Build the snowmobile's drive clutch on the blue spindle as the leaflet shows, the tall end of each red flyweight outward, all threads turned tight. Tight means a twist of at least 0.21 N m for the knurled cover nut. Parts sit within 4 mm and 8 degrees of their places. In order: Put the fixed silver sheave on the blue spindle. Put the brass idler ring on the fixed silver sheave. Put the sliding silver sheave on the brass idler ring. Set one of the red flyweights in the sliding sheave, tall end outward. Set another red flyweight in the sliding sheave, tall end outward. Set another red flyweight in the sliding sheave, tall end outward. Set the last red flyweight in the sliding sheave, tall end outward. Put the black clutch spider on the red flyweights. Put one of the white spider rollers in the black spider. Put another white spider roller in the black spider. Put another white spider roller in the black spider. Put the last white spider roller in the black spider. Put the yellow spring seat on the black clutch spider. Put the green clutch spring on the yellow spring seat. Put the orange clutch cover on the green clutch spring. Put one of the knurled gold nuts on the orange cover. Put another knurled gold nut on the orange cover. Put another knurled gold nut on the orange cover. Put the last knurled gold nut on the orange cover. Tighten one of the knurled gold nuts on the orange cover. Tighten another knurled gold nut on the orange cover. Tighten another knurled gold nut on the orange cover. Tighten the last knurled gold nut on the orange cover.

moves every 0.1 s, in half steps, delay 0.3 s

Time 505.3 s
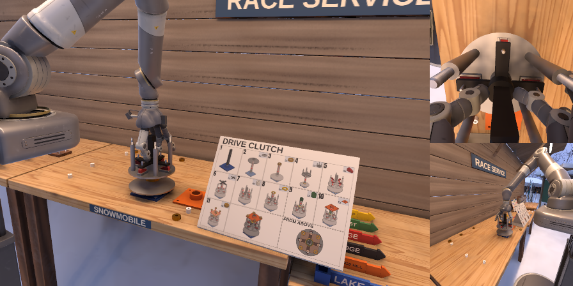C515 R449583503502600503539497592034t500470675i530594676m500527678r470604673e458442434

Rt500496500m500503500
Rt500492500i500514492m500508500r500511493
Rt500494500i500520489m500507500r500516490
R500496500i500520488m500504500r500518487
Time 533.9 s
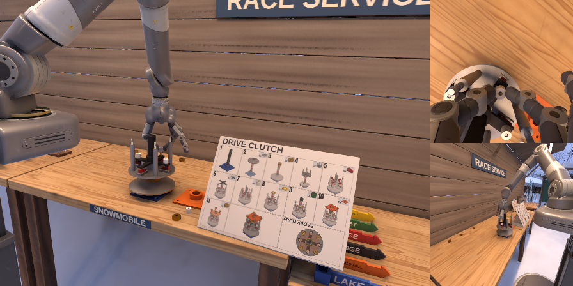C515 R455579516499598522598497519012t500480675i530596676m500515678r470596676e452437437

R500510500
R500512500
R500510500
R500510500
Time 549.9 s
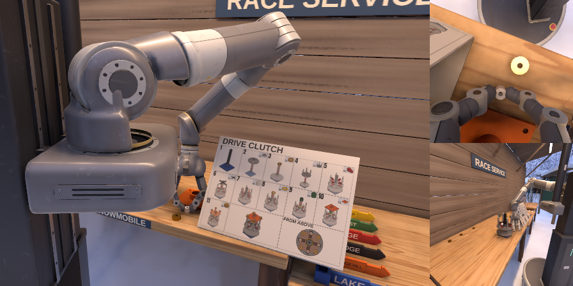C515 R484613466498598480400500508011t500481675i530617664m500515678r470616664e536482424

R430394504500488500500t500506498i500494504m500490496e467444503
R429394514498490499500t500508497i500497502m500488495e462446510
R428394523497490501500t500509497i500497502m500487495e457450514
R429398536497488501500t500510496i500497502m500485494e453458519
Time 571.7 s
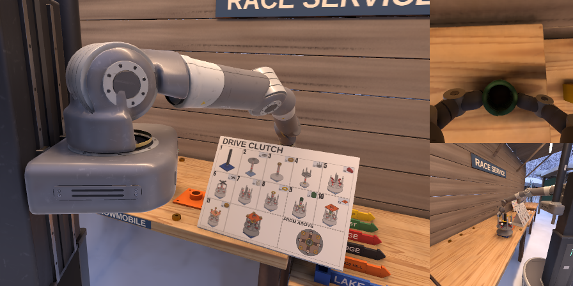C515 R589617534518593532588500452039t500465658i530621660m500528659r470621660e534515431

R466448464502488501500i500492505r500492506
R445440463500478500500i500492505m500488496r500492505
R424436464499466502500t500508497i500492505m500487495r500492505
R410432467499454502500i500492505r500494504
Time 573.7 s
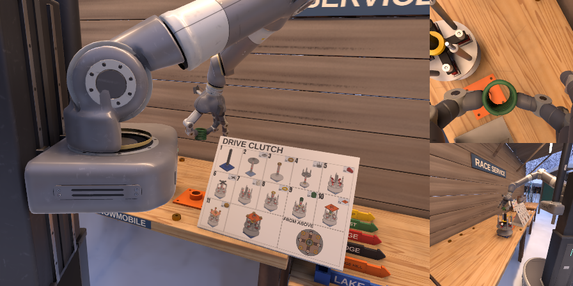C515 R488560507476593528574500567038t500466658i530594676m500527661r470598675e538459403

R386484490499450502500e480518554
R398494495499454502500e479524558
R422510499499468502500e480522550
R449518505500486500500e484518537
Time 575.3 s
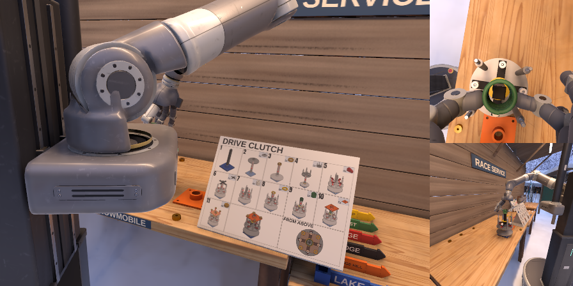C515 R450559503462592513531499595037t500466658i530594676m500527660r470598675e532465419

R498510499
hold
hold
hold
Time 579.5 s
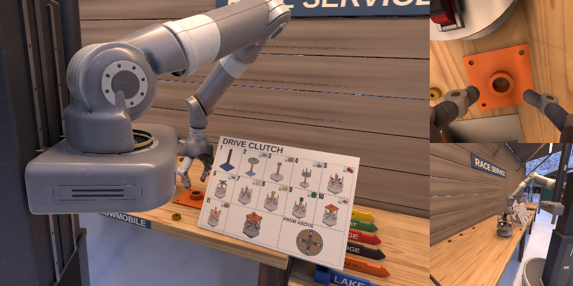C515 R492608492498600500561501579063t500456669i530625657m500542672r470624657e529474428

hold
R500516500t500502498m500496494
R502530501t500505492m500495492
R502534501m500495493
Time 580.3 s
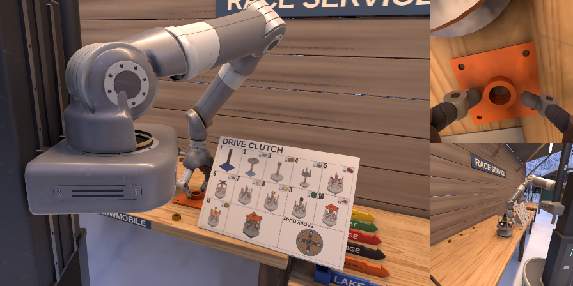C515 R492617492500600500562500579052t500461662i530625657m500536664r470624657e529480431

Rt500502499m500495500
R500500500t500504500m500495500
Rt500500502m500499500
Rt500505500i500498502m500492497r500497502
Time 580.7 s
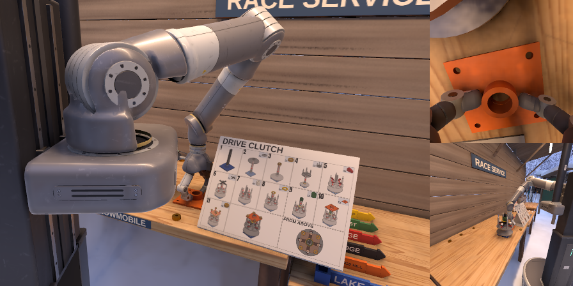C515 R492620492500600500562500579045t500463658i530625657m500531660r470624657e529481432

Rt500510498i500494505m500484493r500493506
Rt500514496i500491508m500479490r500492506
Ri500492506r500492506
Rt500515493i500492506m500477489r500492506
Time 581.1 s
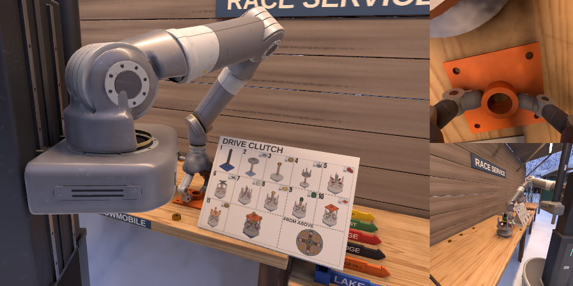C515 R492620492500600500562500579041t500465659i530622659m500529660r470621660e529481432

Ri500492506m500477490r500492505
Ri500492505r500492505
R500494500t500514494i500492505r500492505
R500474500r500492505
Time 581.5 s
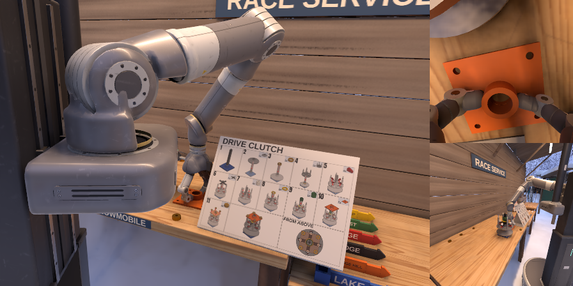C515 R492620492500600500562500579040t500466658i530612667m500529660r470611667e529481432

R498448499i500493504r500492505e505468481
R498416499r500492504e505450470
R498390499
R491376501i500497501
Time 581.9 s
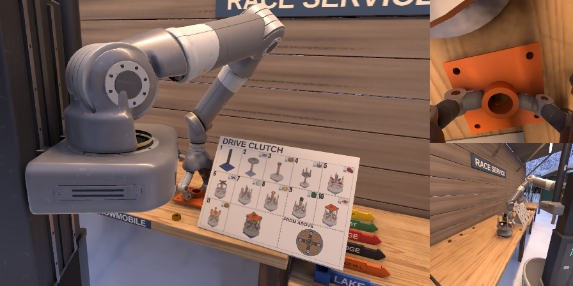C515 R492614492500600500562500579040t500466658i530604672m500529660r470601673e529477430

R483372505r500498501e484426462
R476372506i500497501e481432463
R470372506i500496502e474434467
R462376510e467440475
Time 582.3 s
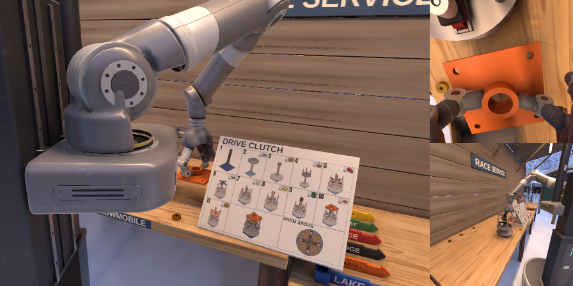C515 R490588492500600501562499579040t500466658i530599675m500529660r470596676e527461421

R450382514e463448484
R436392519e458456498
R422406522e454466511
R408438526500502500500e453484530
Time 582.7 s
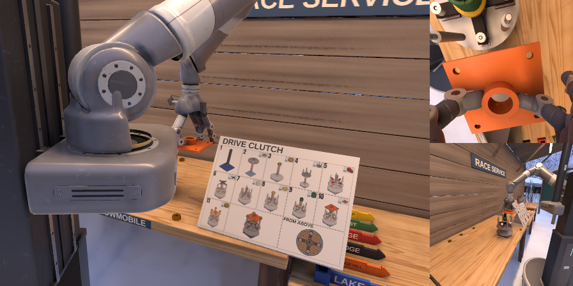C515 R482561494500600500562500579040t500466658i530595676m500529660r470595676e520447415

R402474528
R405518527
R415548524
R445556516
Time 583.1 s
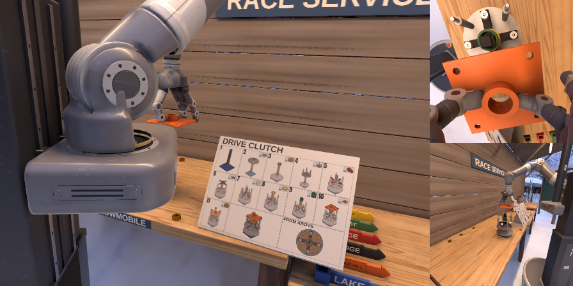C515 R462547500500600500562500578040t500466658i530595677m500529660r470595676e510443421

R475548506
R494528500
hold
hold
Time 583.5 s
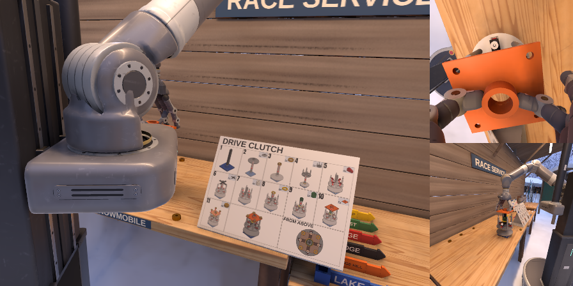C515 R449559503500600500562500578040t500466658i530595677m500529660r470595676e504449432

hold
hold
hold
hold
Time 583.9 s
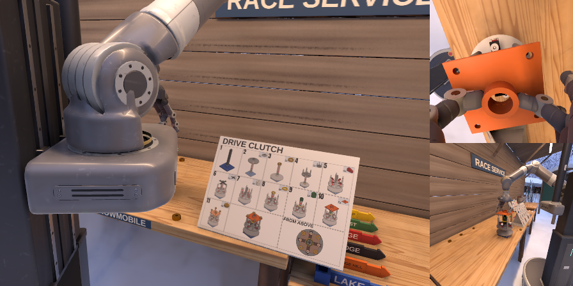C515 R449560503500600500562500578040t500466658i530595677m500529660r470595676e504449432

R503496499
hold
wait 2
R498498499
R498498499501500498500e501504503
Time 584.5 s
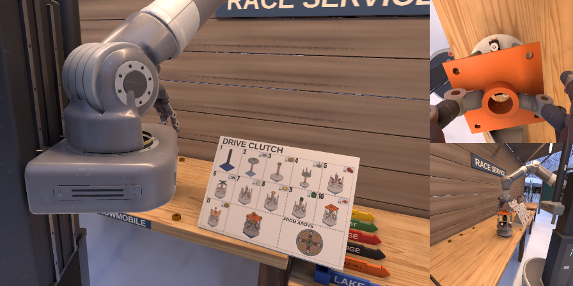C515 R449560503500600500562500578040t500466658i530595677m500529660r470595676e504449432

R498502499
R498506499
R500508500
R500508500
R499508497
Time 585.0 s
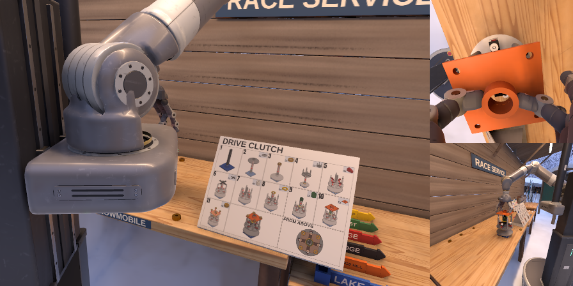C515 R449561503501600501562499578040t500466658i530595677m500529660r470595676e504450433

R499510497
R501510498
R500508500
R500504500
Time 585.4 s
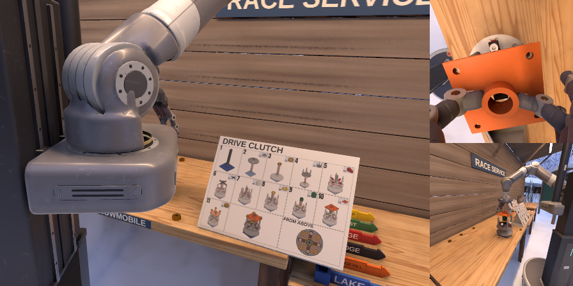C515 R449563503501600501562499578040t500466658i530595677m500529660r470595676e504451434

hold
hold
R501508498
R501518498
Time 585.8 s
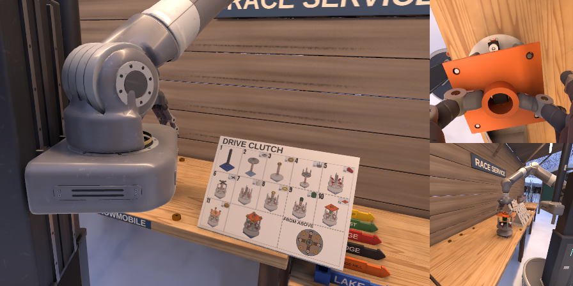C515 R449565503501600501562499578040t500466658i530595677m500529660r470595676e504452434

R500518500
R500514500
hold
R501500498
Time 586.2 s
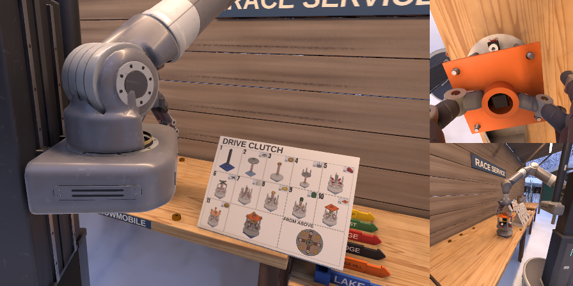C515 R449568503501600500562499578040t500466658i530595677m500529660r470595676e504454435

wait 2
R500500500t500507497m500488496
R500502500t500500501m500499500
R500500500t500498500m500501500
Rt500497500m500502500
R501500498t500497501m500503500
Rt500495505i500509496m500507504r500508496
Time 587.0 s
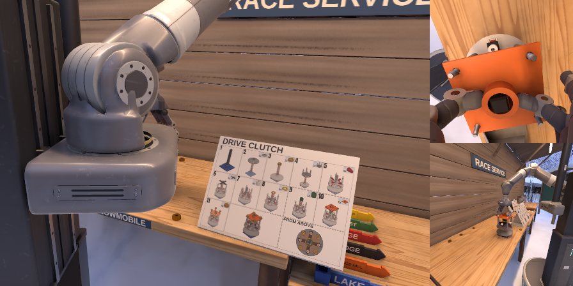C515 R449569503501600501562499578044t500464659i530595677m500531661r470595676e504454436

Rt500494506i500517491r500517491
R500498500i500517490r500517490
R500488500t500494504i500513491m500503502r500516489
R499474497t500496502i500511492r500513490
R499464497t500500499i500511491m500499500r500510492
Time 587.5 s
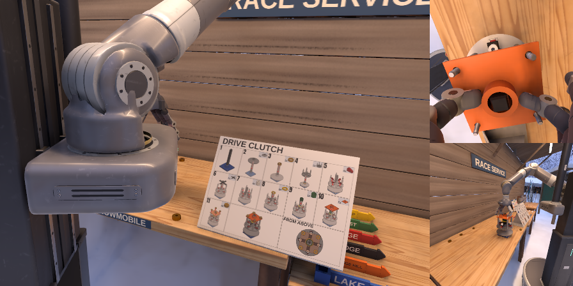C515 R449569503500600501562499578051t500461661i530607671m500536664r470607670e505454436

R499462497t500503498i500508493m500499500r500506495
R500476500t500503498r500504497e503492492
hold
hold
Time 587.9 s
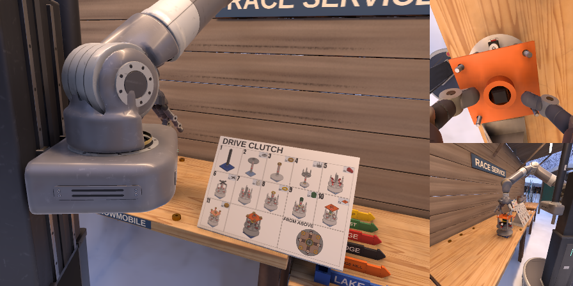C515 R449563503501600501562499578057t500458664i530621660m500538665r470622659e504450433

hold
hold
hold
R505478493t500504495m500495495
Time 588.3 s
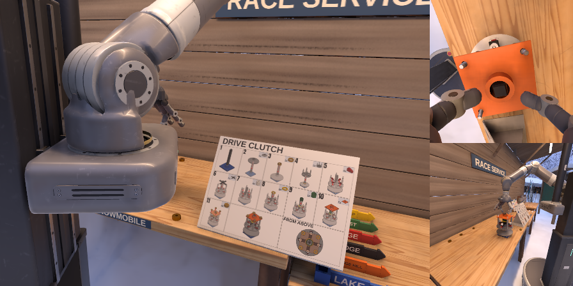C515 R449561503501600501562499578054t500460663i530624657m500537665r470625657e504450433

R511458481
R529460451
R547480424t500502499m500497499e534462429
R558514412500498500500m500496500e545474429
R557550408500494500500t500502501e545488442
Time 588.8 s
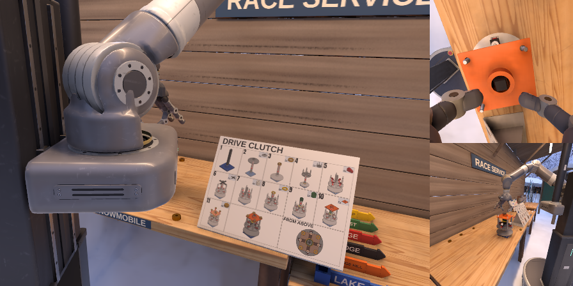C515 R451555500501600501562499578045t500464658i530624657m500533661r470625657e506444426

R551578414500490500500t500502501e540504461
R547594424498488499500t500502500e537518481
R542602432498488499500t500504499i500498502m500497499r500499501e532528499
R536608441500490500500t500503500i500501500m500500499r500499500e529536513
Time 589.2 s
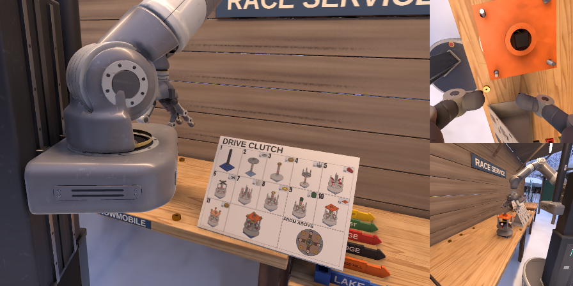C515 R463561481501600502560498580040t500466658i530624657m500529660r470625657e516441413

R533612446500490500500t500502500m500501500r500500499e525544524
R529614451500490500500r500501499e524552534
R527612456500490500500e522560538
R522606463500490500500e520564539
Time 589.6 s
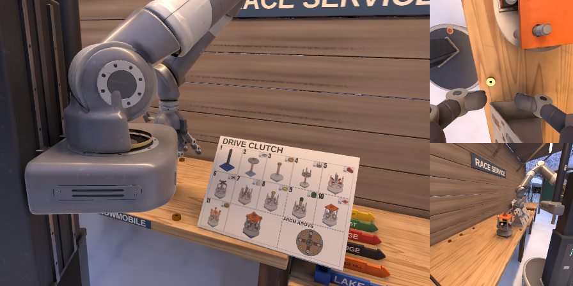C515 R472585466501600501552498585035t500469658i530625657m500528659r470623658e523449415

R515586476e513558535
R507558488e507544526
R503528497e503524514
R500508500e501508504
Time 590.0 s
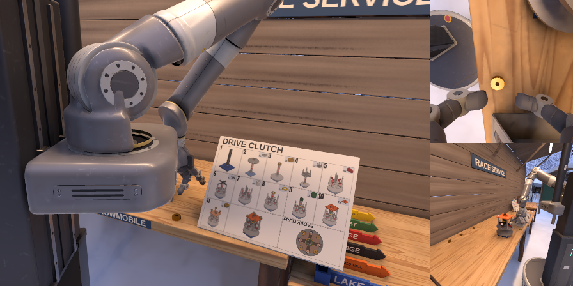C515 R477609457500600501546499589036t500469658i530624658m500529660r470625657e527463423

hold
hold
R501506498t500504500m500496500
R501516498501500498500t500505500m500495500
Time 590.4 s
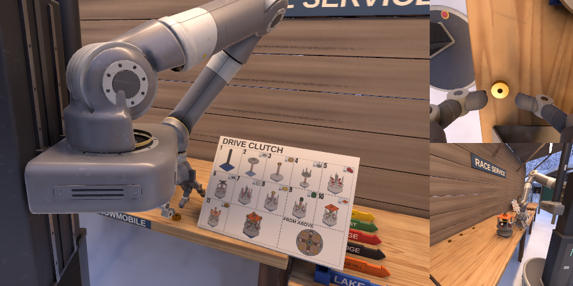C515 R478615456500600501546499589036t500469658i530624658m500529660r470625657e528467425

R500518500m500495500
R500514500t500503500m500495500
R500510500t500502500m500495500
R500508500t500503500m500495500
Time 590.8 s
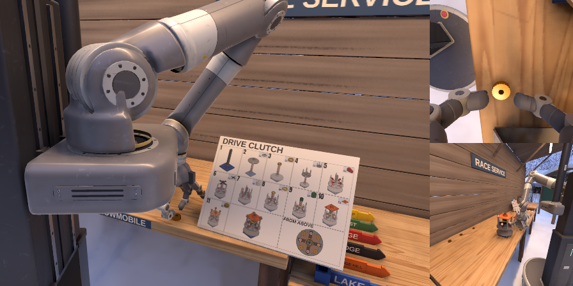C515 R478618456501600502546498589029t500473658i530624658m500525660r470625657e528469427

Rt500503500m500495500
Rt500504500m500495500
Rt500499500m500500501
Rt500502498i500500499m500497498r500498502
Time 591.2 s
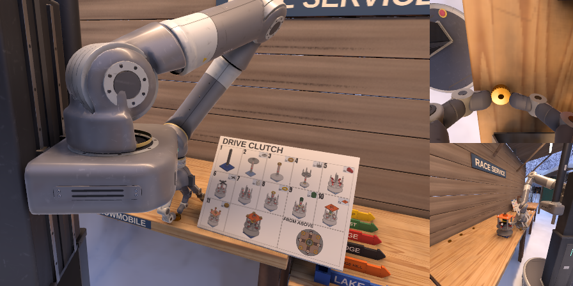C515 R478620456501600502546498589021t500475658i530624658m500519660r470625657e528470428

Rt500504497i500496503m500493496r500493506
Rt500503498i500495504m500495497r500493506
Rt500504498i500497502m500494497r500493506
R500496500t500505498i500499501m500493497r500492506
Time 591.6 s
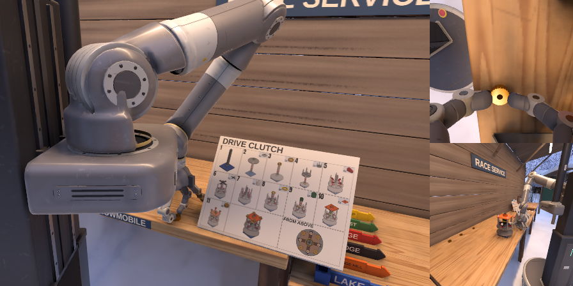C515 R478620456501600502546498589019t500476658i530621660m500518660r470624658e528470428

R500478500i500499500m500492497
R499454502500502500500t500506497i500499500m500491496
R492426510500512500500t500507497i500498501m500490495r500494504
R484404520500522500500i500492505m500489495r500493505
